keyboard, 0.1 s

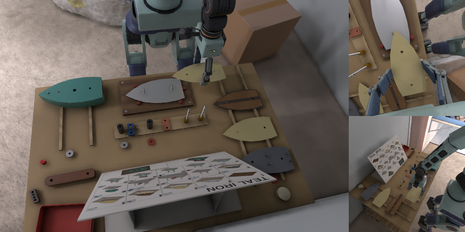R 146 650 527, 1 100 0, -19 0 98, 91. Base. Camera 747, 7 89 46, 100 -7 0

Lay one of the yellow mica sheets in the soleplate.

> a24 r1 s8 x3
